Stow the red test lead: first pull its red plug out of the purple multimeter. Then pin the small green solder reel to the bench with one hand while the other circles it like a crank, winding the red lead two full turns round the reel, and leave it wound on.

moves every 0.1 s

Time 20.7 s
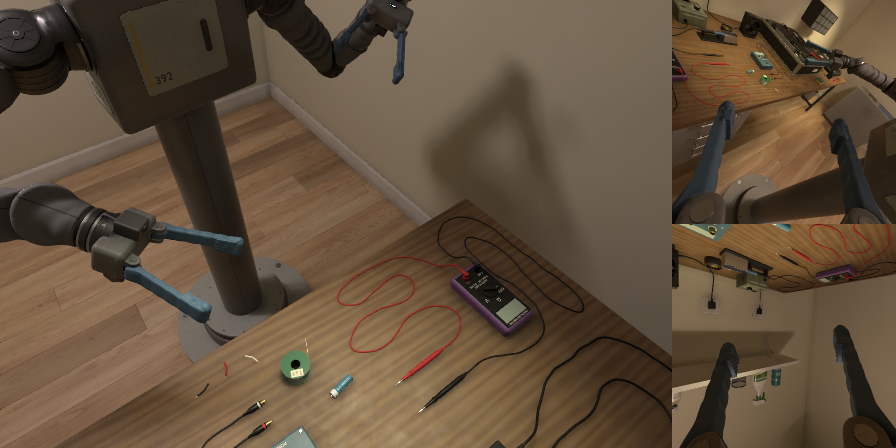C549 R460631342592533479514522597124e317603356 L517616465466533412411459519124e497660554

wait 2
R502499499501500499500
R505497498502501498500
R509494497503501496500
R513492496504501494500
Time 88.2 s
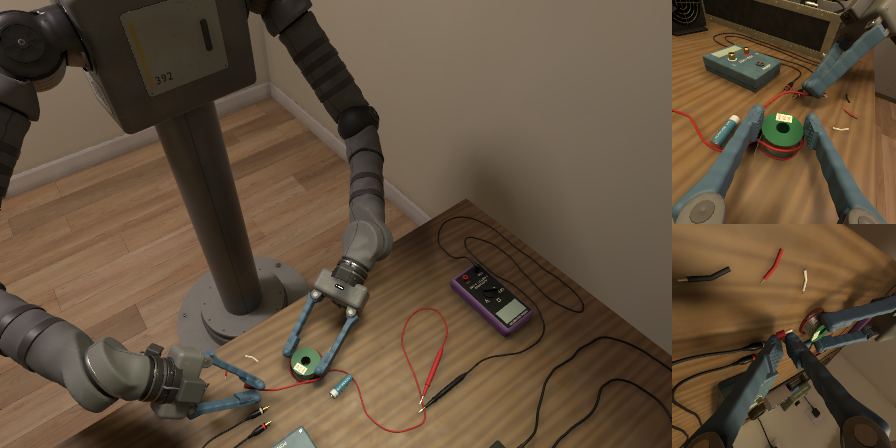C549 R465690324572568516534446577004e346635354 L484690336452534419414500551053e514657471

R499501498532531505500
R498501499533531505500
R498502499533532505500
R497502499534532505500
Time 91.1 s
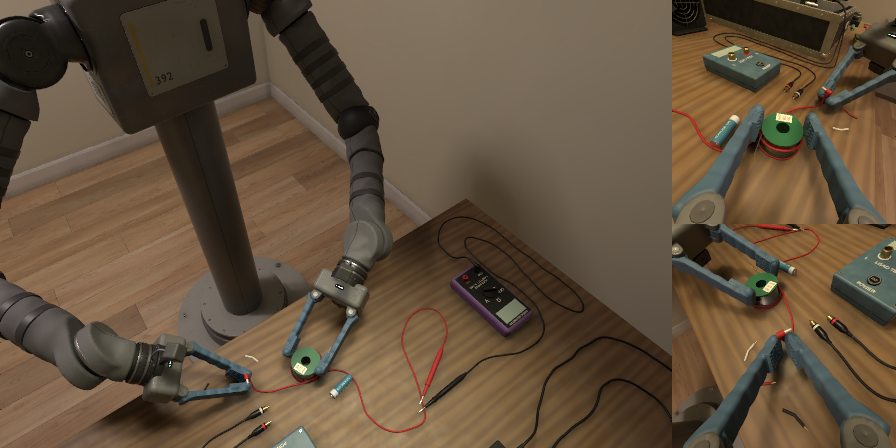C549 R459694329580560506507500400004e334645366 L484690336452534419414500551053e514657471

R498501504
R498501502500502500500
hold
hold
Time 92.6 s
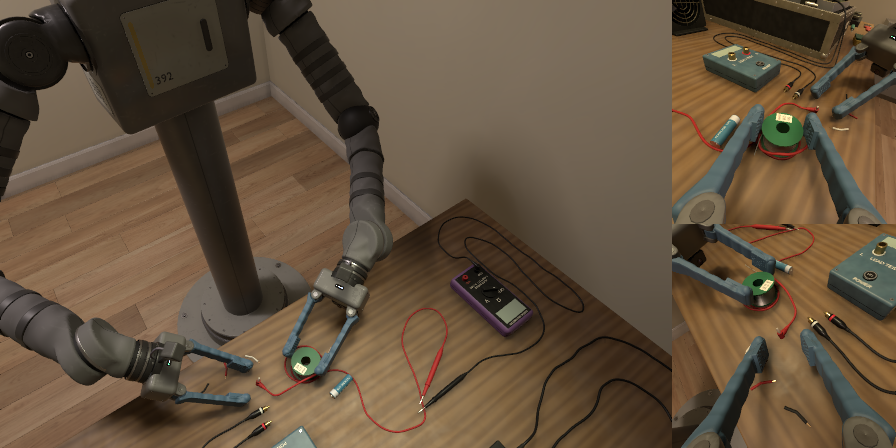C549 R458695329580560503504500400044e334645367 L484690336452534419414500551053e514657471

hold
hold
hold
L500500500500500500505
hold
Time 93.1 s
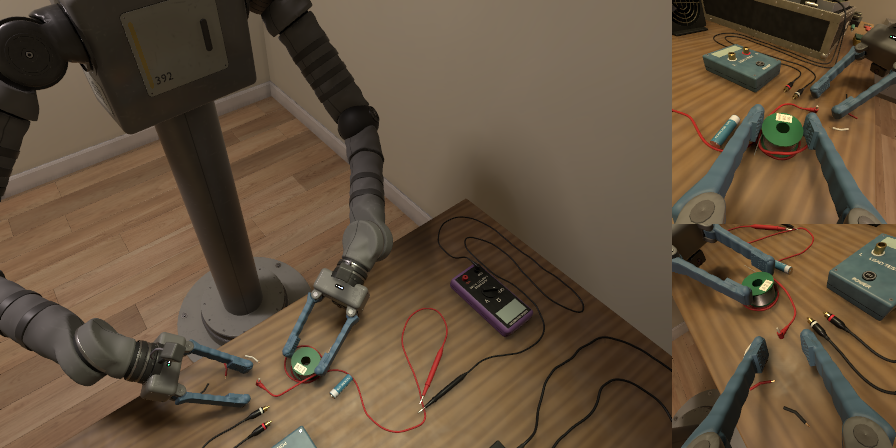C549 R458695329580560503504500400044e334645367 L484690336452534419414500551053e514657471

hold
hold
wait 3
L500499500
L500497500501500499500
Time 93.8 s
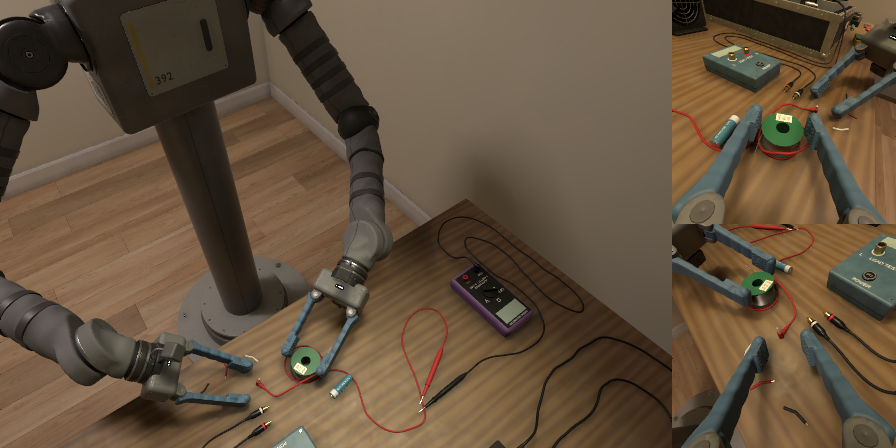C549 R458695329580560503504500400044e334645367 L484689336452534419414500551058e514657471

L500496500
L500495500502500499500
L500495500
L500495499502500499500
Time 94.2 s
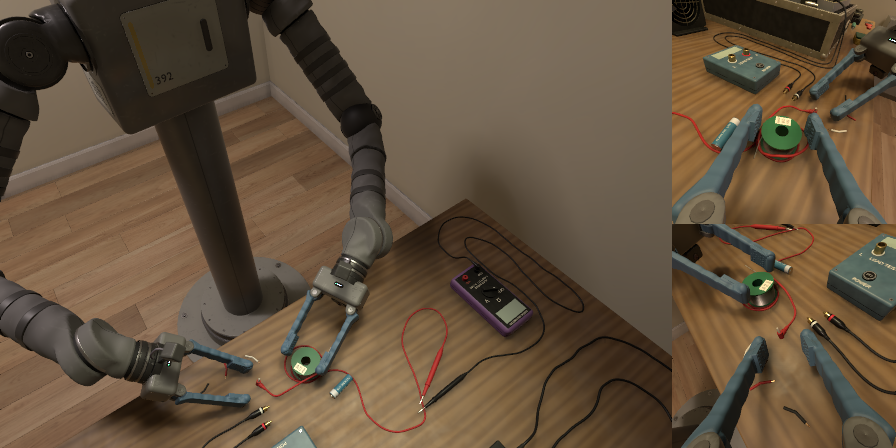C549 R458695329580560503504500400044e334645367 L484688336452536420414500551058e516656471

L500498500
hold
hold
hold
R505500501500500501480 L500498500503500498500
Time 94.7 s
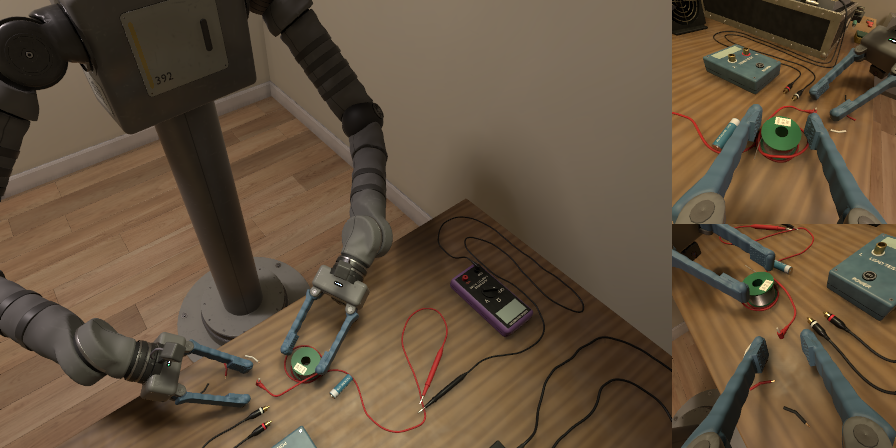C549 R458695329580560503504500400044e334645367 L484687336453538420414500551058e516655471

R511500502500500502500 L501497501506500497473
R517500503500500503500 L501497501506500497500
R518501504500500504500 L501499501
R515501502
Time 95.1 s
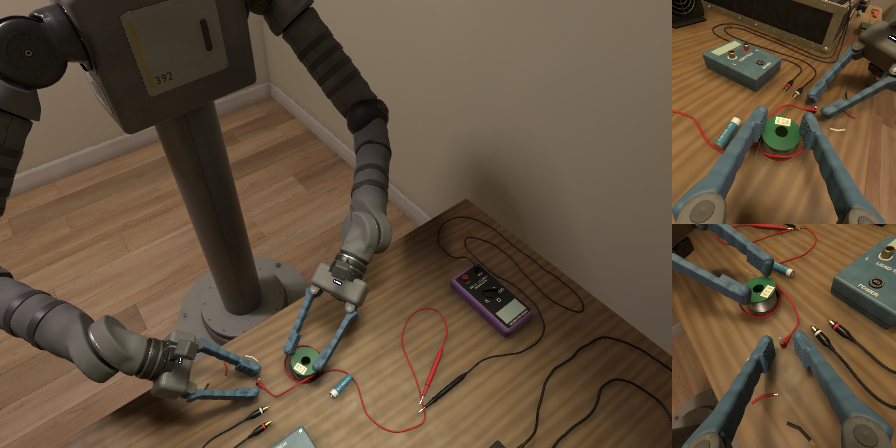C549 R463695329578562503504500400024e338646365 L484687336454544423414500551032e519652469

R511502503500500503500
R506501501
hold
hold
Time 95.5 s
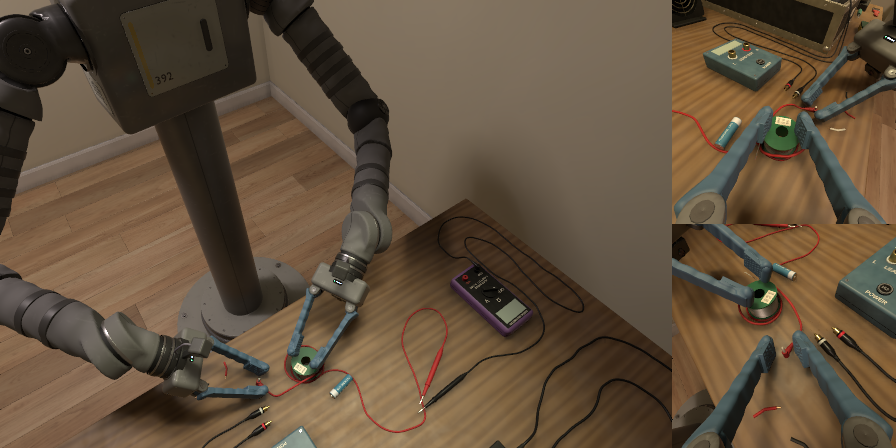C549 R466695330576564503504500400024e341646364 L484687336454544423414500551031e519651469

R500500500500500500476
hold
hold
hold
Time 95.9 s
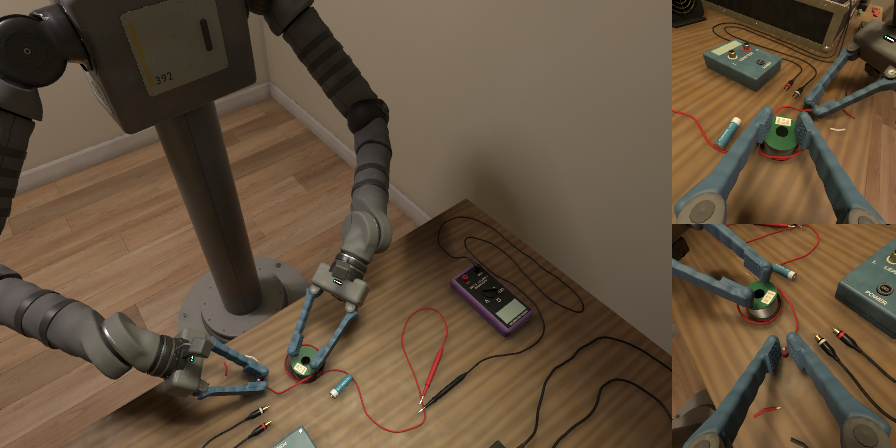C549 R466695330576565503504500400007e341646364 L484687336454544423414500551031e519651469

hold
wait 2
L500501500501500499500
L500503500502500499500
L500503500502500498500
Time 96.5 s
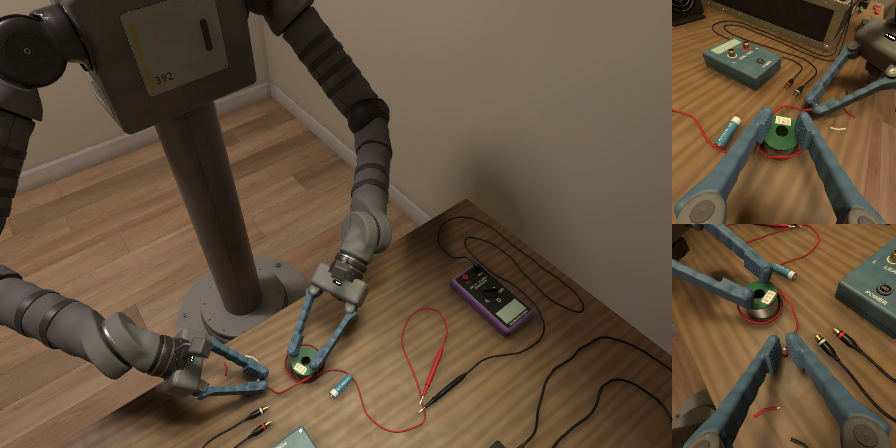C549 R466695330576564503504500400007e341646364 L484687336454545423414500551031e520651469

L500504500502500499500
R496500498 L500503500502500499500
R491500497500499500500
R486500495500498500500
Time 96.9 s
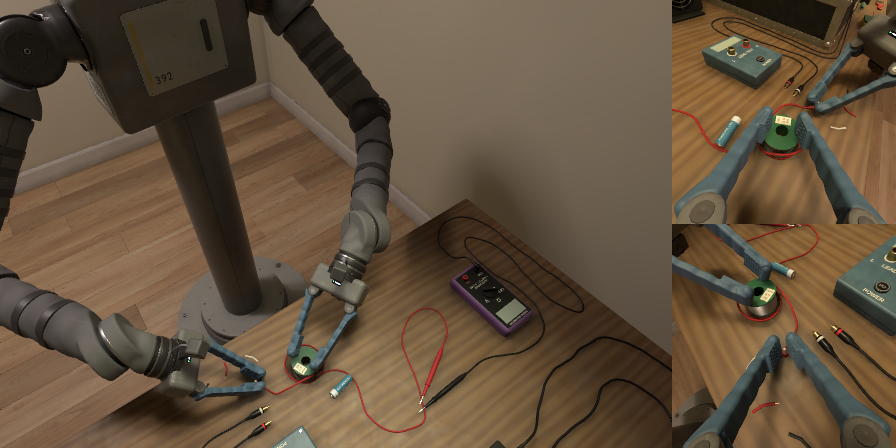C549 R464695330576564503504500400007e340646364 L484687336455547424414500551031e520650468

R484500495500497500500
R484500494500497500500
R484500494
R485500494500498500500
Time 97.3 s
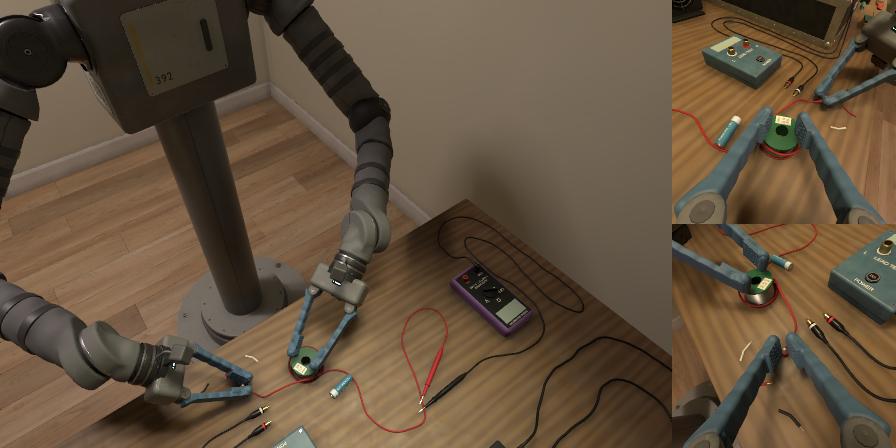C549 R458695328576564506507500400007e337644364 L484687336455547424414500551031e520650468

R488500496
R493500497
R497500498500499500500
R499500499
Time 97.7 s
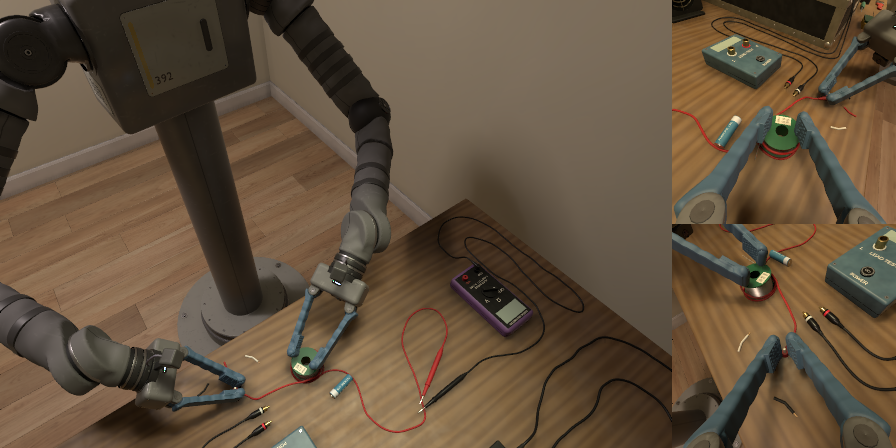C549 R456695327576564507509500400007e335643364 L484687336455547424414500551031e520650468

hold
hold
R502501500
R503501500500500500521
hold
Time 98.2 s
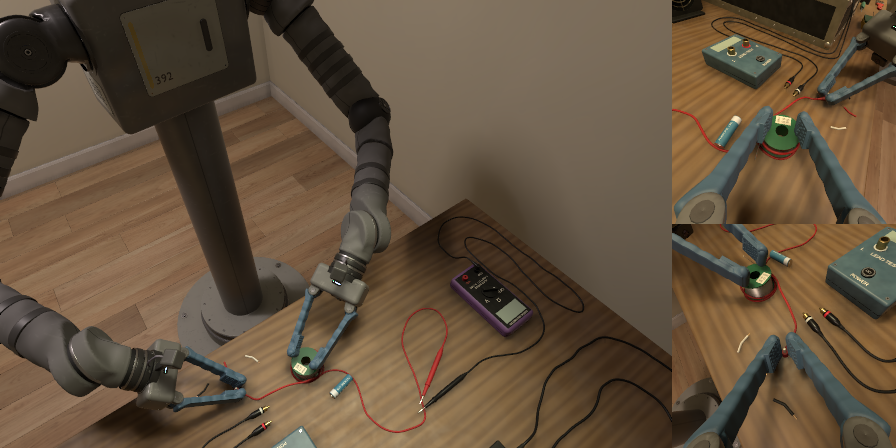C549 R457695327576564507509500400007e335643364 L484687336455547424414500551031e520650468

hold
hold
hold
hold
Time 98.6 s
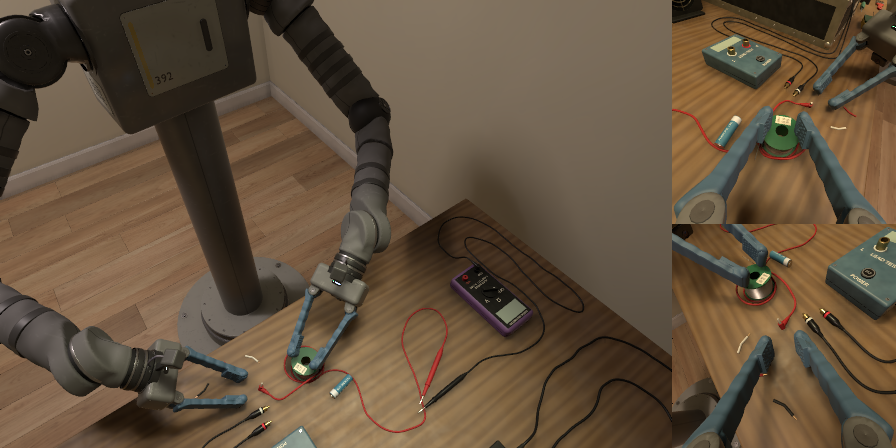C549 R457695327576564507509500400028e335643364 L484687336455547424414500551031e520650468

hold
hold
hold
hold
R498491500 L501494502
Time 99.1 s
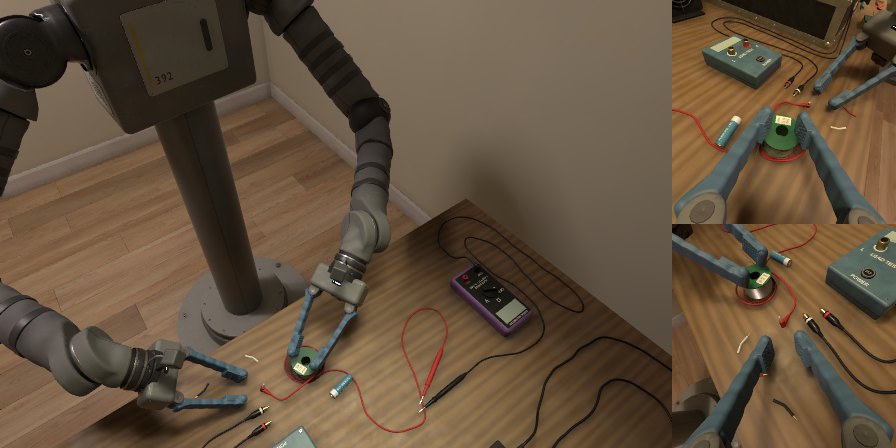C549 R457695327576564507509500400028e335643364 L484687336455547424414500551031e520650468

R495481500500500500509 L503483506501500499512
R489467499 L509470513503499498500
R483459499500500500524 L513463521506498497524e526481515
R478454497 L517460528508497496500
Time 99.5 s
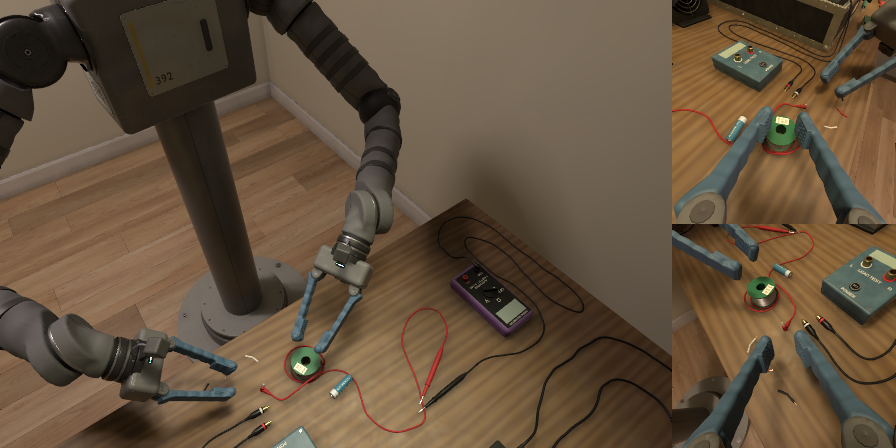C549 R452684326576564506509500400035e331638363 L487677341457551426413500550031e526646471

R476453498500500500535 L518459530509497495534
R477457497 L518462529509497495500
R479462498500499500507 L515467526508497496540
R482468498 L513472522507498497500
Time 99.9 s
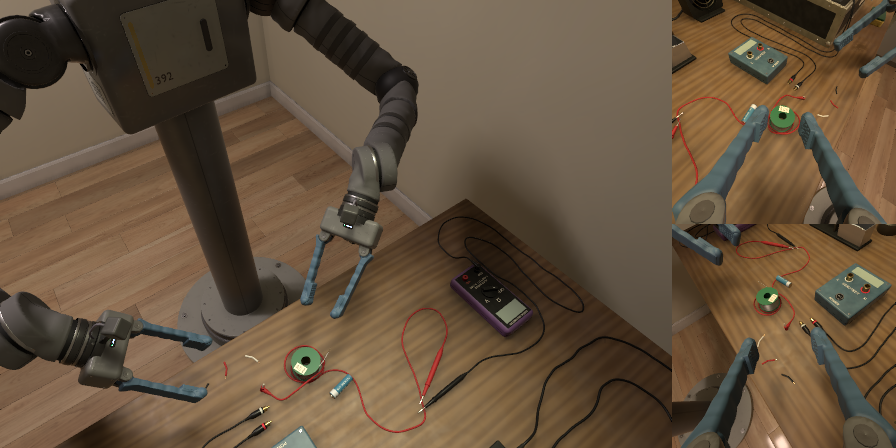C549 R444669326576565506509499400070e322628362 L493665351464561429411500546054e536637477

R486474499 L510478518506499498500
R491484499501500499500 L506486511
L503494505502500499500
R499498500
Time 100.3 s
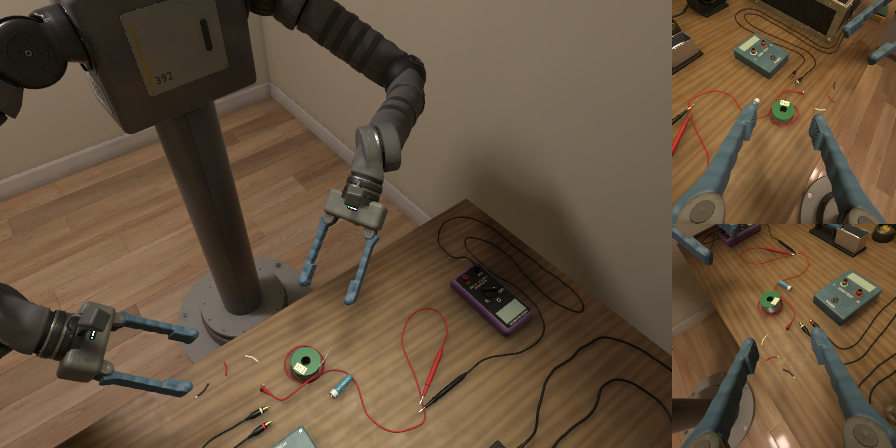C549 R441664325576564507509500400070e319623362 L495660354465564432411500545071e540632478

hold
hold
hold
hold
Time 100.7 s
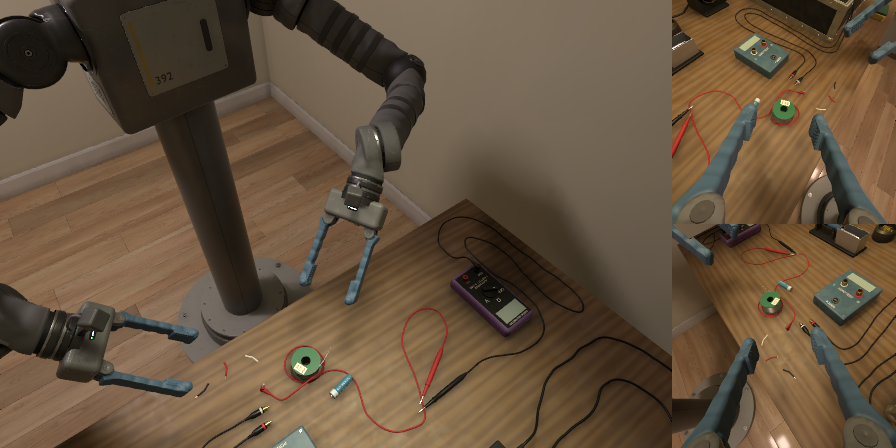C549 R441663325576564507509500400070e319623362 L495660354465564432411500545071e540631478

hold
hold
hold
hold
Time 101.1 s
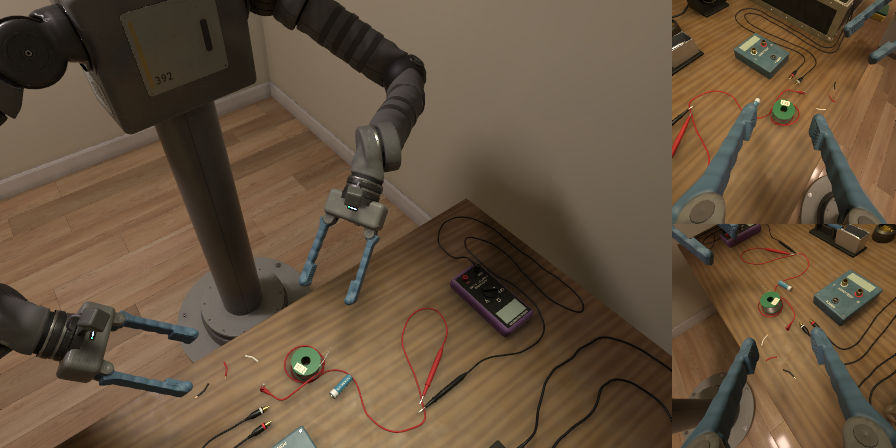C549 R441663325576564507509500400070e319623362 L495660354465564432411500545071e540631478

done
